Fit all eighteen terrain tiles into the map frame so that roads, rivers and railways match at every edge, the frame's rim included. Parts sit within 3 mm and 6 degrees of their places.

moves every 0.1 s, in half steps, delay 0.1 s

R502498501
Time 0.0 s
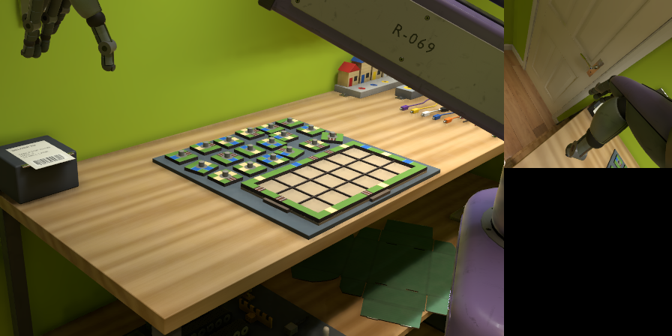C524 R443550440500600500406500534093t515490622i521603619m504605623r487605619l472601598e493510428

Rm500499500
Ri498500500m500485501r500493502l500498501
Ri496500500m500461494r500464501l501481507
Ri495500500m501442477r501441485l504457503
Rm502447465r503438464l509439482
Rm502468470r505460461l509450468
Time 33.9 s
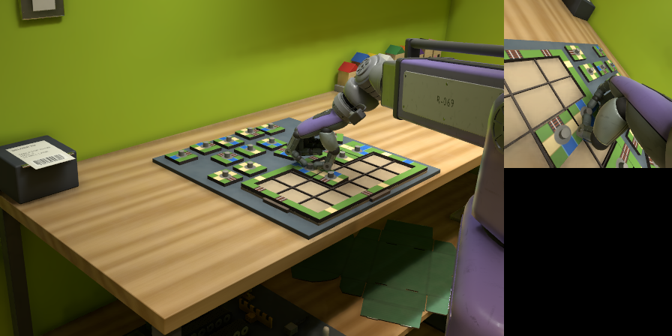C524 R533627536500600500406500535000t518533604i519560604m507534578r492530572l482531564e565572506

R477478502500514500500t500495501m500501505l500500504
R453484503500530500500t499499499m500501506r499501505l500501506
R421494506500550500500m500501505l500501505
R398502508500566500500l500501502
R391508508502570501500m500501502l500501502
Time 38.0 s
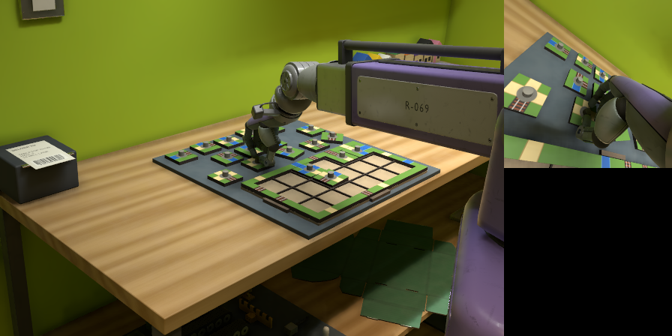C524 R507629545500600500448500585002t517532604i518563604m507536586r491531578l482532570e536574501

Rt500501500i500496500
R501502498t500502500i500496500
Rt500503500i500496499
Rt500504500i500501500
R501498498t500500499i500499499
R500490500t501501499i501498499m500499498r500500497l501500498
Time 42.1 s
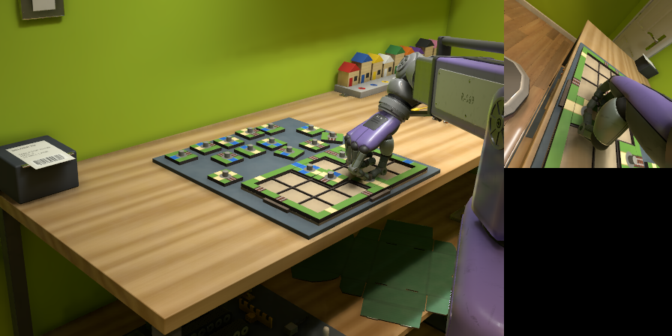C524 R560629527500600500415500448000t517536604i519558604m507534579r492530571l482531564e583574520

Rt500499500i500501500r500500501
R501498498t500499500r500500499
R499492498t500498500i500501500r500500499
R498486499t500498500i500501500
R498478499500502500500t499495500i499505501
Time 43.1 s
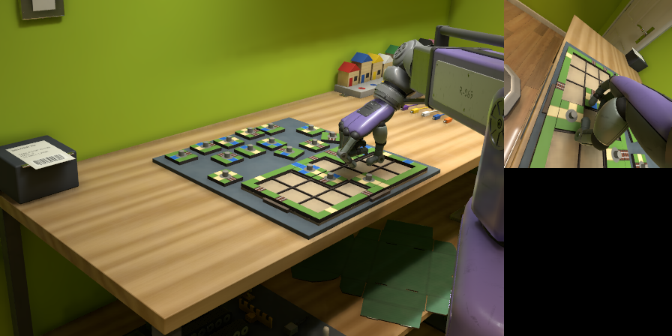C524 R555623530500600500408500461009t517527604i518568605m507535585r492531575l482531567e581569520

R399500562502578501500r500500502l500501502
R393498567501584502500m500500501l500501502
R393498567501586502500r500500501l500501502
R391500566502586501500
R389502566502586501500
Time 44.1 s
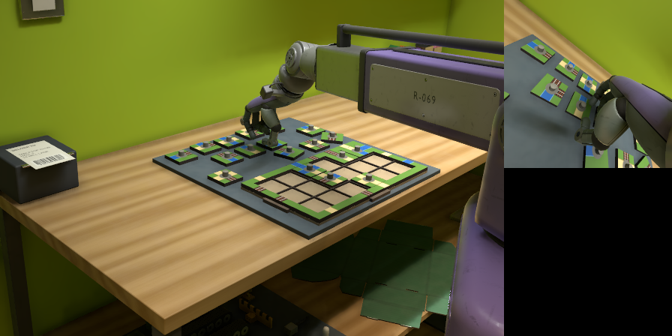C524 R506625561500600499440501580010t517527604i518568605m506536586r491531578l482532570e538571519

R488504507
R498502501502504501500
hold
hold
hold
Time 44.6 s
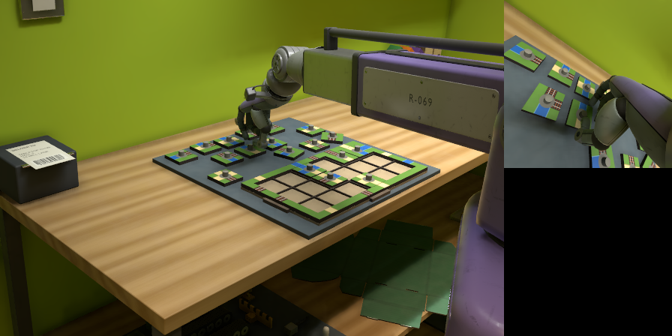C524 R503626563500600500447500585010t517527604i518568605m506536586r491531578l482532570e532572519

R501508498t500504500i500497500
R501516498501500498500t500505500i500495500
R501518498
R501514498i501495499
R501508498i501495499
R501504498t500501500i501495499
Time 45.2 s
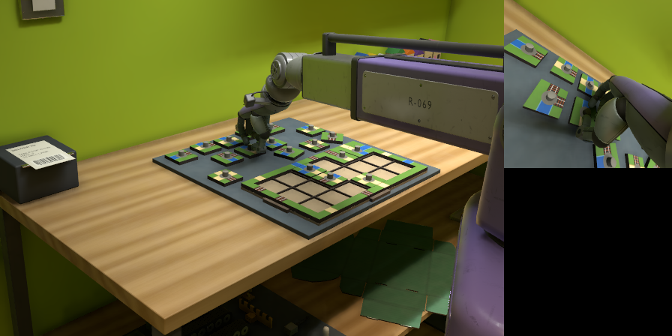C524 R503629563500600500447500585002t517532604i518563605m506536586r491531578l482532570e532575519

Rt500502500i500495499
Rt500503500i500495499
Rt500504500i500501500
R500498500t500501499i500499499r500500499
R500492500t501501498i501498498m500499497r500499496l501500498
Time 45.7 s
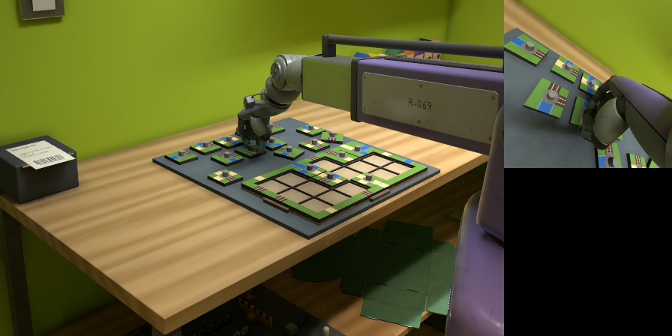C524 R503630563500600500447500585000t517535605i519559604m506536586r491531578l482532570e532575519

R501482498i501496498m500498496l501499496
R502472499m500498496r500499496
R503466497500504500500m500499496r500499496l501499496
R508466486500516500500m500499497r500499496
R515472471500534500500m500499497r500499496
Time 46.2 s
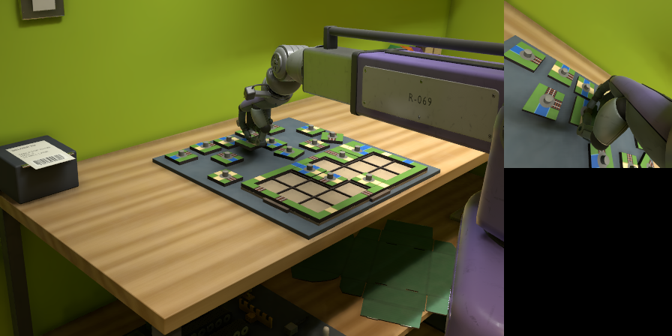C524 R503624562501600500449500586000t518535603i519558603m506534582r492530574l482531565e532571518

R527482450500556500500
R535490435500576500500
R541496424500588500500
R543498423500594500500
R543498423501596498500
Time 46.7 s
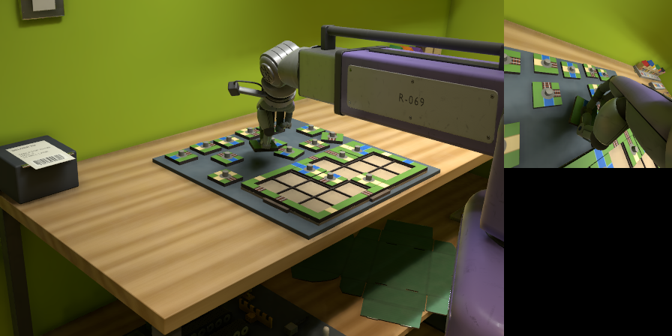C524 R512621546499600500513501599000t518535603i519558603m506533579r492530571l482531564e526568497

R543500423501594498500
R543502425499592498500
R539506428498588499500
R532512440499572498500
R523518457499552498500
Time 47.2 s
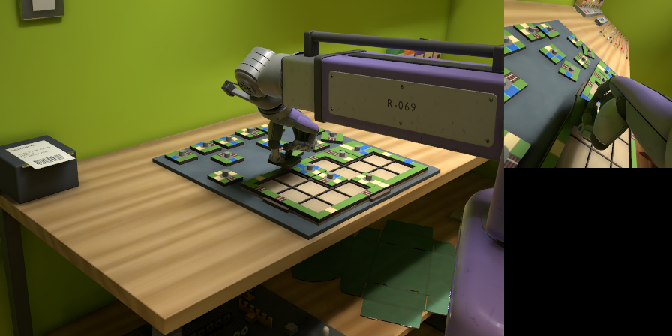C524 R522622528499600501577500564000t518535603i519558603m506533579r492530571l482531564e519569488

R513518477497528497500
R505514491496512499500
hold
hold
hold
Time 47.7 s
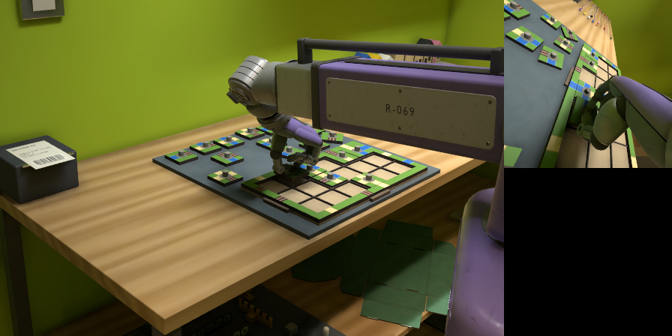C524 R523625525500600500585500553000t518535603i519558603m506533579r492530571l482531564e518571488

R500502500500498500500
R500506500500496500500
R500512500
R502516501
R502516501
R500512500
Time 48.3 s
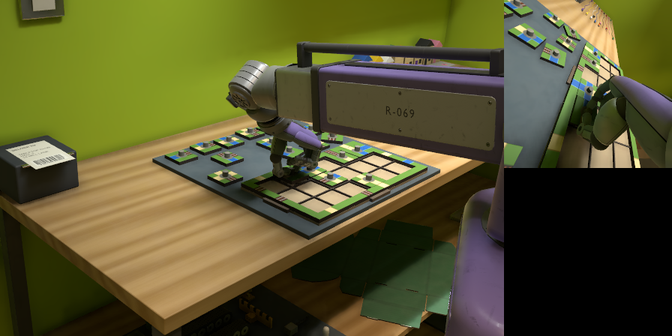C524 R523627525500600500584500554000t518535603i519558603m506533579r492530571l482531564e518573488

hold
hold
Rt500501500i500499500
R500498500t500500501i500500501r500500499
Rt500499500i500501500r500500499
R500498500i500501500r499500500
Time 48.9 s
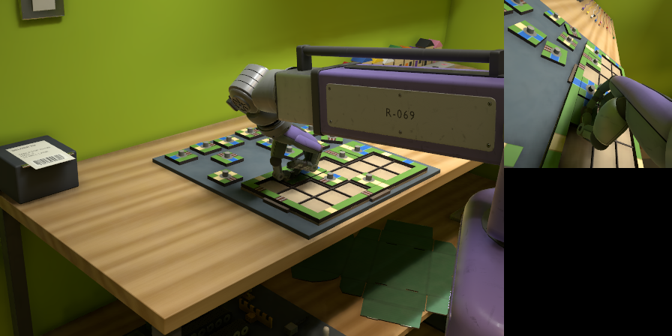C524 R523629525500600500584500554000t518534604i519558604m506533579r492530571l482531564e518574488

R500492500t500498500i500501500r499500500
R500484500t500498500i500501500r500500499
R500476500t500494500i499505501r501500500
R497474503500498500500t500493500i499508501m500501503r500501503l500501502
R483478516500492500500t499496500i498507501
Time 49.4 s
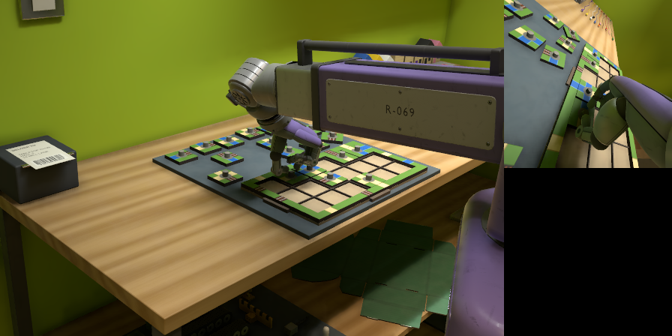C524 R523625526500600500584500555005t518528604i519563604m506533580r492530572l482531564e518571488

R464484531500486500500m500502506l500501502
R436492555500476500500m500501503r500501503l500501502
R416498574502468501500m500501503r500501503l500501502
R403500584502462501500m500501502l500501502
R398500587499460502500l500500504
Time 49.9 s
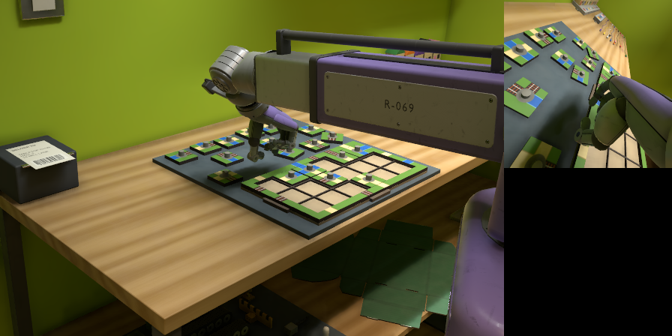C524 R507623540500600500570500572009t517527604i518567605m506535585r491531577l482532567e506570499

R395500588499458502500
R397502589501458502500m500501501
R406508581502462501500
R420512568501468502500
R448510543501478502500
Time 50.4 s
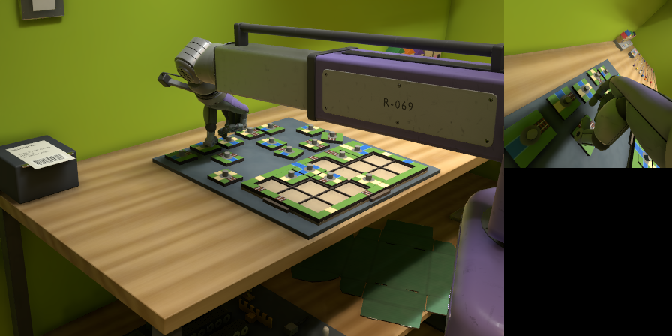C524 R483625561501600499543501590010t517527604i518567605m506536587r491532578l482532570e490571516

R472508523501488502500
R490504507
hold
hold
hold
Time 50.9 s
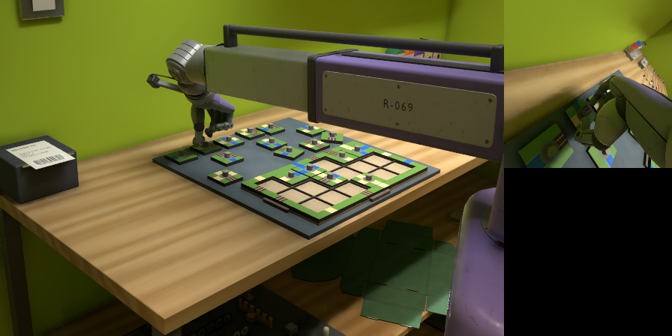C524 R479626564500600499538501592010t517527604i518567605m506536587r491532578l482532570e488572518

R502506501t500503500i500497500
R502514501502500501500t500505500i500496500
R502518501
R501514498i501495499
R501508498i501495499
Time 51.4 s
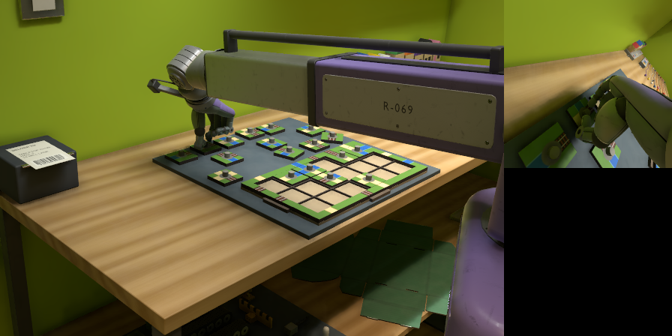C524 R479629564500600500538500592003t517532604i518563605m506536587r491532578l482532570e488575518

R501504498t501502500i501495499
Rt500502500i500496499
Rt500503500i500496499
Rt500504500i500501500
R502496499t500500499i500499499
R502490499t500501499i500498499m500499496r500499496l501500498
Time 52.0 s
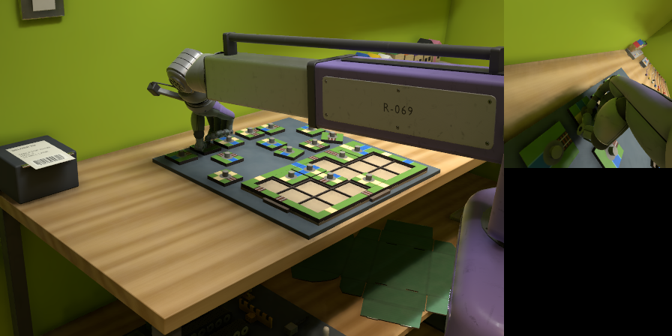C524 R479630564500600500538500592000t517535604i519559604m506536587r491532578l482532570e488576518

R502482501i501496499m500498496l501499497
R502472499500498500500m500498496r500499496l502499496
R507466498500496500500m500498496r500499496l501500497
R525466493500482500500t500502499m500499496r500499496l501500497
R548472487500466500500r500499496
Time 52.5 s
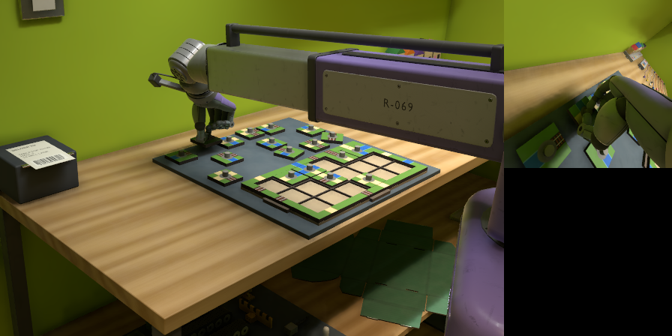C524 R480623564500600500533500594000t517535604i519558604m507534581r492530573l482531565e491571517

R582482476500444500500
R609492467499424502500
R628496462499412502500
R632498461500406500500
R634498462500404500500
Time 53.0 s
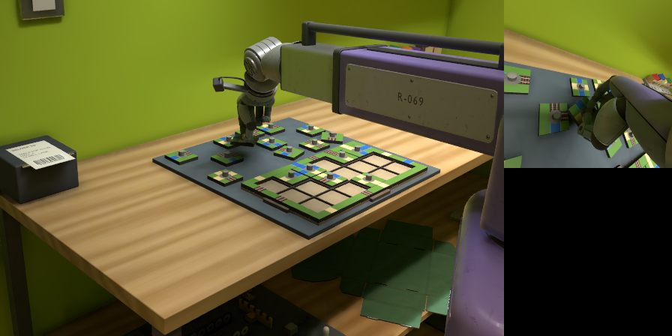C524 R507621556500600499470501595000t517535604i519558604m507534579r492530571l483531564e531568509

R634500462500406500500
R631500463500406500500
R620504466499412502500
R595510473499428502500
R568516480499448502500
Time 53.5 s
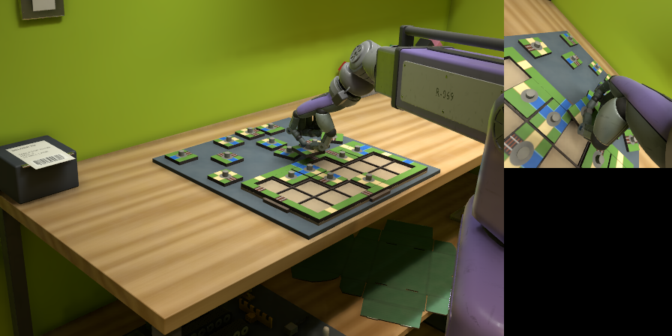C524 R535622548500600501415499553000t517535604i519558604m507534579r492530571l483531564e563568510

R537518488498472499500
R516514496496488499500
R502508499
hold
hold
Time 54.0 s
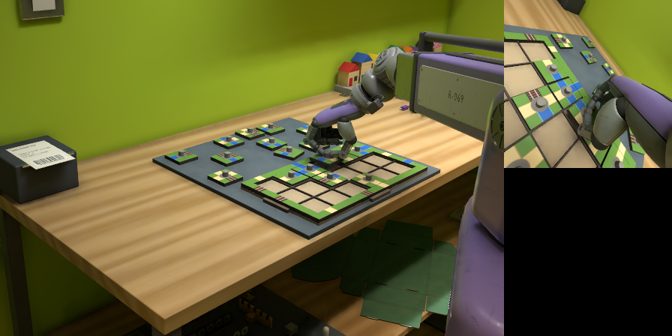C524 R542625546499600500407499537000t517535604i519558604m507534579r492530571l483531564e573571514

hold
R499500498501504498500t501500499i500497498m500500499r500500498l501500500
R499502498501508498500
R501504498
R500506500
R500510500
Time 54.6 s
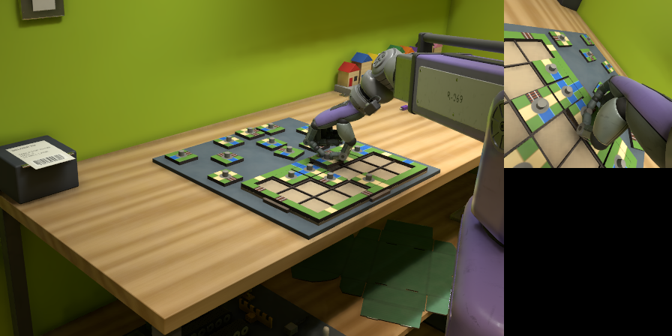C524 R542626545500600500408500540000t518535604i519558604m507534579r492530571l483531563e572572513

R499512498
R499512498
R500510500
R500508500
hold
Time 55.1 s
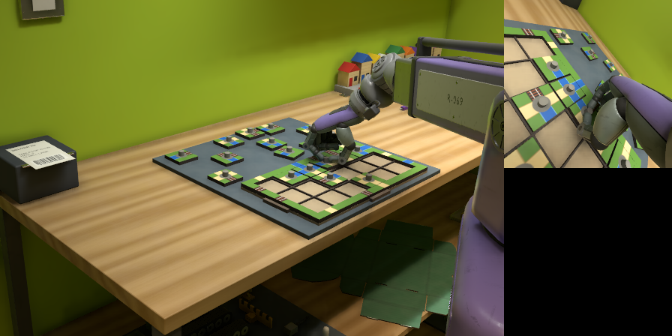C524 R542628545500600500408500540000t518535603i519558603m507534579r492530571l483531563e572574513

hold
R500502500500494500500
R500498500500490500500
R499498502500490500500
hold
R500500500
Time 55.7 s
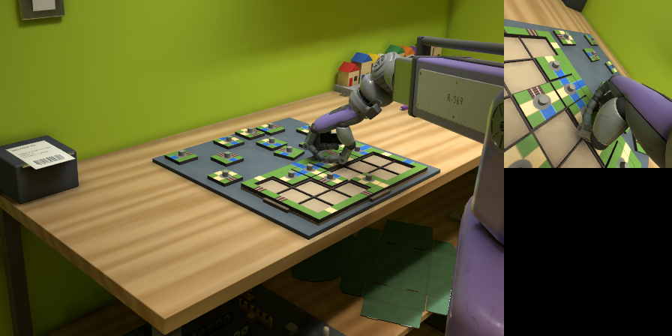C524 R542628545500600500407501536000t519535603i519558604m507534578r492530571l483531563e572574515

R501502498
R501506498
R501508498
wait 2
R501502498
R499496498
R498488499
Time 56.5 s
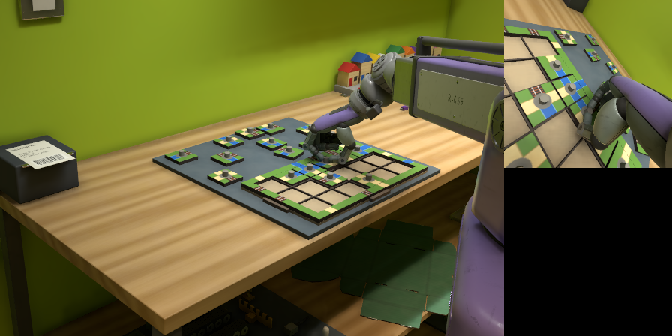C524 R542628545500600500406501535000t518535603i519559604m507534579r492530571l483531563e572574515

R500484500
R501486498
R501492498
hold
hold
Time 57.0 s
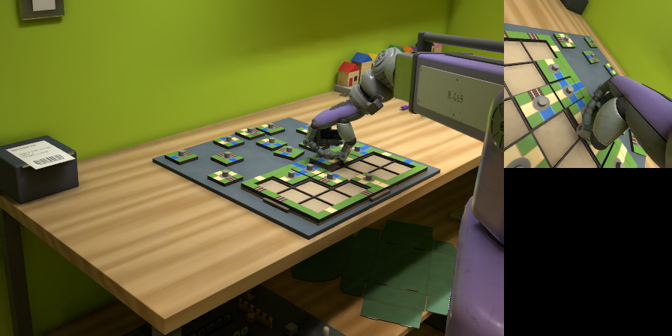C524 R542626545500600500406500535000t518535604i519558604m507534578r492530571l483531563e573572515

hold
R500498500500498500500
R499500502501494498500
R499502502
R498506499500498500500
R498508499t499501500
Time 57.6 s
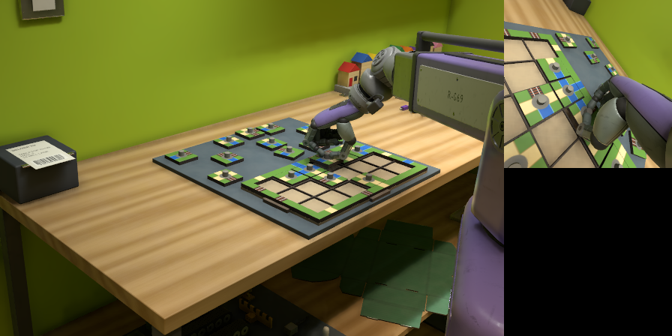C524 R542626546501600500405501533000t518535604i519558604m507534578r492530571l483531563e572572516

R500510500
R500512500
R501512498
hold
hold
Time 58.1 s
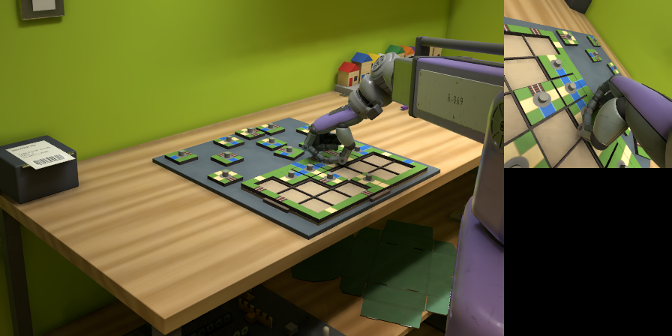C524 R542629546501600500406501533000t518535604i519558603m507534578r492530571l483531563e572574516

hold
R500500500i501498499r500500499
R500498500i500500501r500500499l500500499
Rt500499500i500501500r499500500l499500500
R501496498r499500500l500500501
R501492498t500498500i500501500r500500501l500500501
R500484500t500498500i500501500r501500500
R498478499t500494501i499505501
R495474503t500493501i499508501m500501503r500501503l501501502
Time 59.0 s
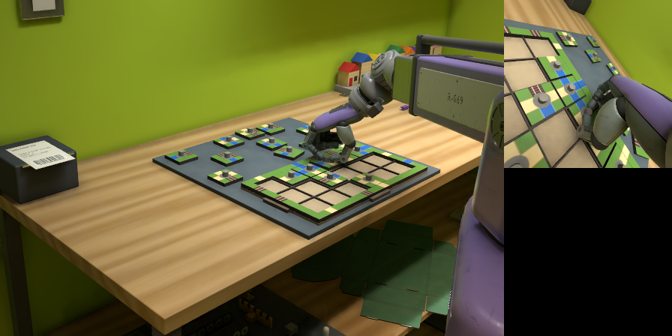C524 R542627546501600500405501533000t518533604i519560604m507534578r492530571l482531563e572573516

R485478515t500495501i499507501l500501505
R470486531500502500500t499499499m500501503l500501506
R449494554m500501503r499501503
R431498572499504502500m500501503r499501503
R421500586501504502500m500501503l500501502
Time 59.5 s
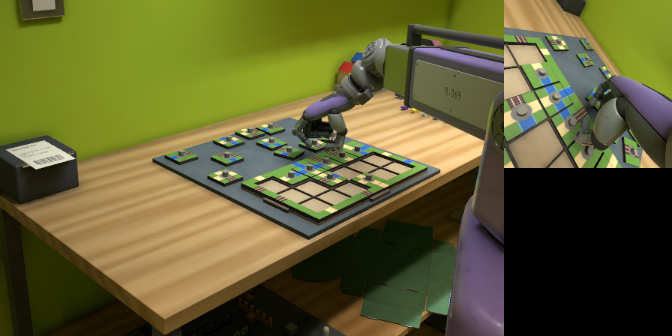C524 R534623554501600499406501534009t517528604i518568605m507535582r492531576l482531569e564569526

R419504585501504502500m500501503
R425508578502504501500
R437510567502504501500m500501502
R458510544
R477508522
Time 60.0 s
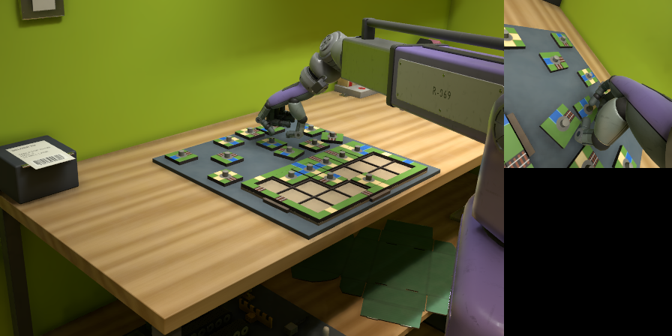C524 R517624572500600499407501536009t517528604i518568605m507536586r491532578l481532570e551571541

R491504508
R498500501
hold
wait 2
R501508498t501502500i500498500
R502516499t500505500i500495499
